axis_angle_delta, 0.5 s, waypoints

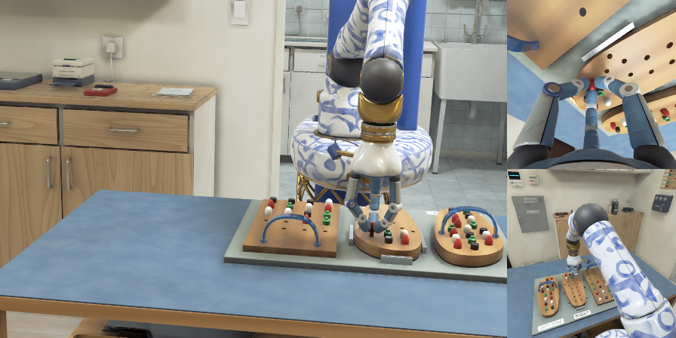R 615 60 858, 1 0 -100, -44 90 0, 9, tips 0 -12 146, 12 7 146, -10 6 146. Base. Camera 1938 19 1269, -96 -13 -24, -14 99 3

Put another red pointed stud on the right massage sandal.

position: 0.0 0.0 -0.7; gripper: 0.0; thumb: 0.0 0.5 -0.2; index: -0.6 -0.4 -0.3; middle: 0.5 -0.3 -0.3
base: 0.0 0.0 0.0
